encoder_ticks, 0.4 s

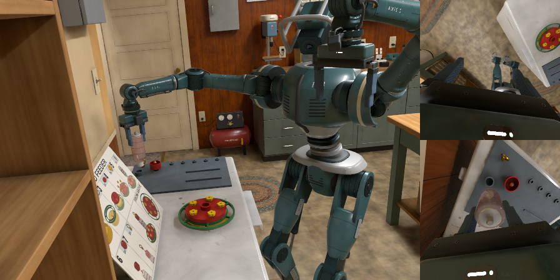R joints 106 60 -110 54 -80 89 -102, 511 -548 177, 0 0 -100, -100 -8 0, 54. L joints -22 142 39 78 135 -103 22, 435 318 444, 0 0 -100, 0 -100 0, 110. Torso joints 420. Base. Camera 1187 716 653, -61 -72 -34, -74 67 -8
3252,2733,792,2665,1138,3062,887,54,1793,3660,2497,2934,3588,879,2293,110,420,0,0,2048

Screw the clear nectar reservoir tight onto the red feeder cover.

3297,2722,790,2865,1145,3067,928,44,1793,3659,2497,2937,3588,881,2294,110,421,0,0,2048
